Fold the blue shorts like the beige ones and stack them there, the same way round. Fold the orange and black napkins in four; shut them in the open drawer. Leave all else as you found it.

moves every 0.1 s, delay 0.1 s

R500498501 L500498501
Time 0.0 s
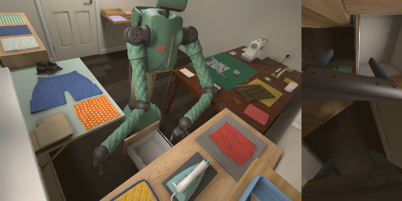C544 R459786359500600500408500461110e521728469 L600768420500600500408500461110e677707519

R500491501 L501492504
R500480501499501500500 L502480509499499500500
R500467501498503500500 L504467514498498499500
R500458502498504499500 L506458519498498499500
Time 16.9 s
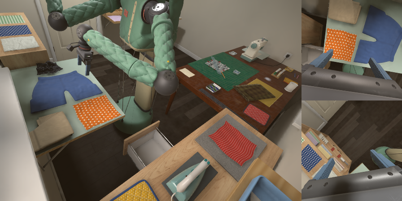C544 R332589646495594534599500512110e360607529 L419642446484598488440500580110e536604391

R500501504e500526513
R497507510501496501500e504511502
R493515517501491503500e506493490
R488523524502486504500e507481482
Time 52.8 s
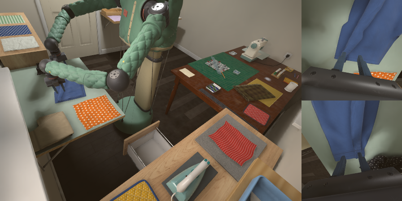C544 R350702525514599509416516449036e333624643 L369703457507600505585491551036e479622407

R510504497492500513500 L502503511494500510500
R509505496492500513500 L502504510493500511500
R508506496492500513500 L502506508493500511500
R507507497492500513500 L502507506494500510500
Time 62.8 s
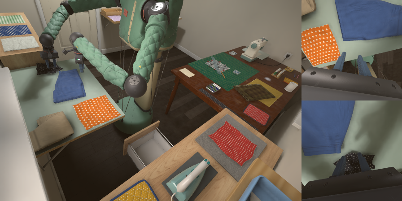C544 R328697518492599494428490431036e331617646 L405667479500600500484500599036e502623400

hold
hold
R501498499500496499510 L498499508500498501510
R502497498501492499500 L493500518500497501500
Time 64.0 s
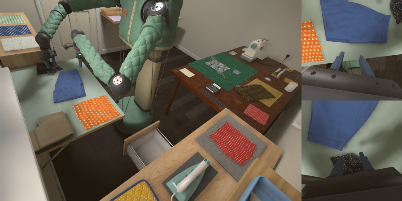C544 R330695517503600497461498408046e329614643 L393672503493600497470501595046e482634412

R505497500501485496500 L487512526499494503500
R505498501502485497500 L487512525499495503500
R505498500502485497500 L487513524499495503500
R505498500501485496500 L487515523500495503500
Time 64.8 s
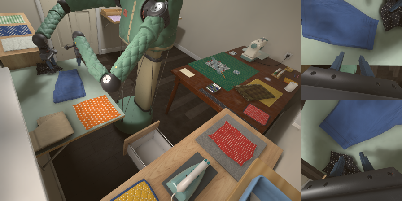C544 R333695517514599505504505400046e328613638 L381685523486599492455500589046e466646429

R507499502501485497500 L487517518499495503500e486509518
R507500502501485497500 L487517517499496503500
R510505504500485497500 L487519515500497502500
R513512506499485498500e501504497 L487522513
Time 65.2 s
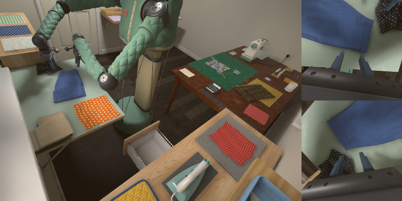C544 R335695518517598509526505404046e328613636 L374693531483598490449500586046e461650436

R516520509498485499500e502506499 L485525512
R517523509497485499500 L485525511
R517522509498488499500 L487522507
R512514506498492499500 L491515505
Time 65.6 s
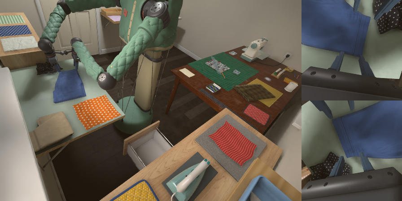C544 R341704522517598510546501411046e328615637 L368704536483598490448500586046e457654443

R508507503499495499500 L496508502
hold
hold
hold
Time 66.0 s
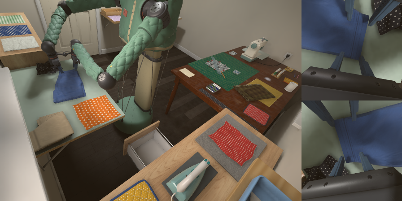C544 R344707523517598510552500414046e329616638 L366707536483598490448500586046e457656446

hold
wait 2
L500498500
hold
hold
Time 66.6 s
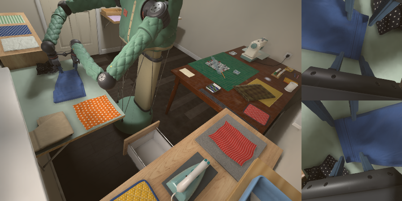C544 R344707523517598510551500414046e329616638 L365707536483598490448500586046e457656446

hold
R502503500 L502503499
R503508500 L502508499
R503510499 L502511498
R503510499500500501500 L501510498499501500500e499500501
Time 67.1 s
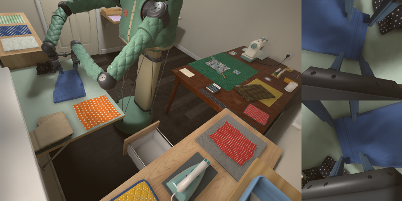C544 R344710523517598510551500414046e329617638 L366709536483598490448500586046e457656446

R503510499 L501510498e498499501
R504509500 L501509499
R503505500 L502506499
hold
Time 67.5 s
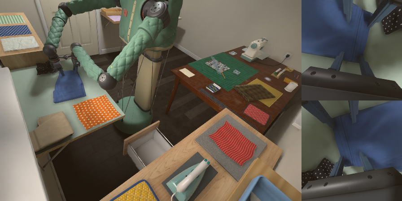C544 R345714523517598510551500414046e330619637 L366714535483598490449500586046e458657446

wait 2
R501499500 L502499500
R501501500 L501501500
R502502500 L501502500
R502502500 L501502499
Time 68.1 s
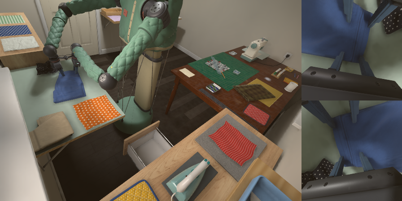C544 R345715523517598510551500414046e330620637 L366714535483598490449500586046e458657446

R502502500 L501501499
R502502500 L501502500
L501502500
hold
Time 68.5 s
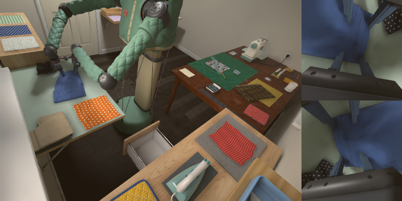C544 R345715523516598510551500414046e330620637 L366715535483598489449500586046e458658446

hold
R502502500
L501502500
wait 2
R502502501500500500497 L501502500501500500497
hold
R502501500 L501501499
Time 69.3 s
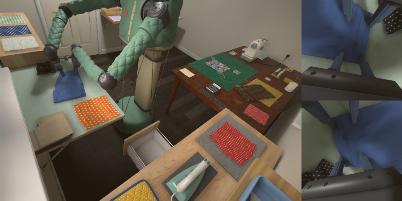C544 R345715523516598510551501414046e330621636 L365716535483598489449501586046e458658447

R502501500500500499497 L501501500500499500497
hold
R502501500500500500497 L501502500500500501497
hold
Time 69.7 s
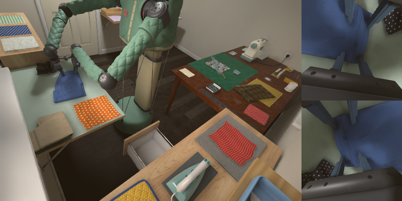C544 R345715523516598510551501414041e330621636 L365716535484598489449501586040e458658447

R502501500500500500497 L501501500501500500497
L501501500501500500500
R502502500500500499497 L501502500500500500497
hold
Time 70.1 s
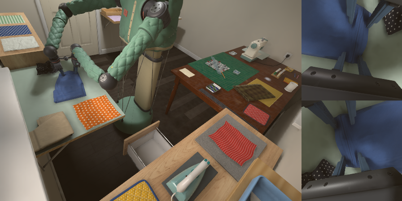C544 R345715523516598511551501414036e330621636 L365716535483598490449501586035e458658447

R502501500500500500497 L501501500500500501497
hold
R502501500499500500497 L501502500501500500497
hold
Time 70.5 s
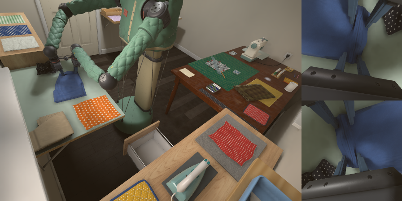C544 R345715523516598511551501414031e330621636 L365716535483598489449501586030e458658447

R502502500500500500497 L501502500500500500497
hold
R502501500500500500497 L501501500501500501497
hold
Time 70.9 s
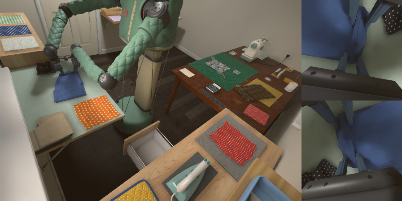C544 R345715523516598510551501414026e330621636 L365716535483598489449501586025e458658447

R502501500500500499497 L501502500500500500497
L501502501500500500500
R502502500500500500497 L501502501500500500497
hold
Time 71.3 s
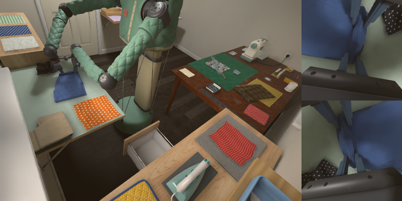C544 R345715523517598510551501414021e330621636 L365716535483598489449501586020e458658447

R502501500500500500497 L502502500501500500497
hold
R502502500500500500497 L502502500500500500497
hold
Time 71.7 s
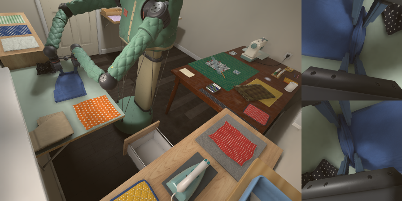C544 R345715523516598511551501414017e330621636 L365716535483598490449500586016e458658447

R502501500500500500497
hold
R502501500499500500497
hold
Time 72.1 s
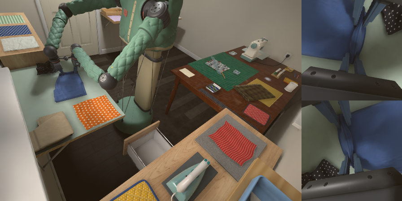C544 R345715523516598511551501414013e330621636 L365716535483598489449501586015e458658447

R502502500
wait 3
R502501500
hold
hold
R502501500500499499495 L501502500501500500493
hold
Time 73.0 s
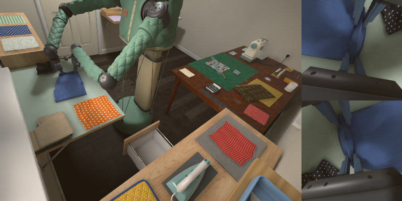C544 R345715523516598510551500414012e331621637 L365716535483598489449501586015e458658447

R502501500500500500500
hold
R502502500500500500496
hold
L502502500500500500495
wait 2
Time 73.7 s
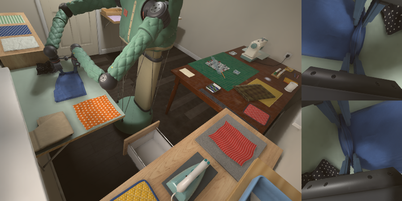C544 R345715523516598510551500414010e331621637 L365716535483598490449500586012e458658447

hold
R502495499 L502496499
R503488497 L503488498
R504480495 L504480496500499501492
R505475494501500499500 L506475494
R507472492 L507473492
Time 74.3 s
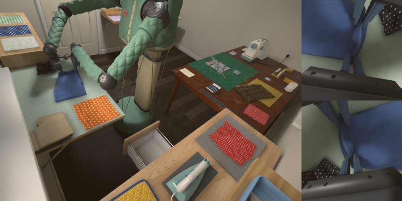C544 R345712522517598510551500414010e330619637 L366712534483598490449500586011e459657445

R508474490 L508474490500500500496e499489489
R509474487 L508475487e501488487
R510477485 L509477486500500499496e504489486
R511478483 L511478484e506490486
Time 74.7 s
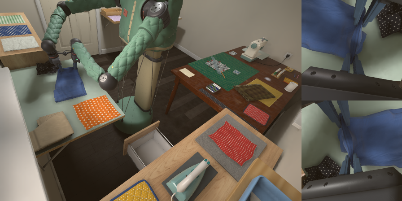C544 R348701518517598511551500414010e329616634 L368701530482598490448500586010e460653440

R511481483 L511481483500500500500e508492485
R510483484502500502500 L511484483502500502500e514494483
R511484482504500503500 L512484483504500503500
R512485481506499503500 L513485482505501503500
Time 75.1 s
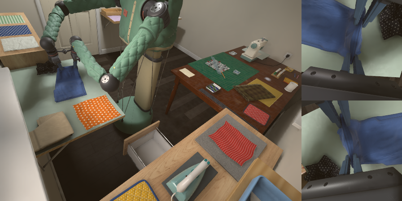C544 R352693511517598512551501414010e327615627 L372693523482598491448498586010e464650433

R513486480506499503500 L513486481506501503500
R513487480506499504500 L513487480506501503500
R513487480505499504500e500495463 L513488479505500503500
R514488478505499503500 L514489479505501503500
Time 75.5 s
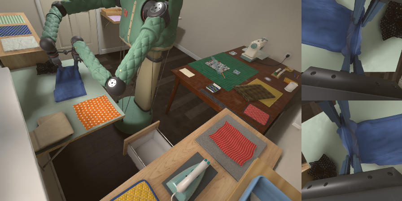C544 R357688503512597520552511415010e327613614 L377688515477597499450489586010e476648425

R514490479506500503500 L514490479506501503500
R514492479506500504500 L514492478506501503500
R513493478505499504500 L514494479505500503497e532493481
R513497479506499504500 L514497480506500503497
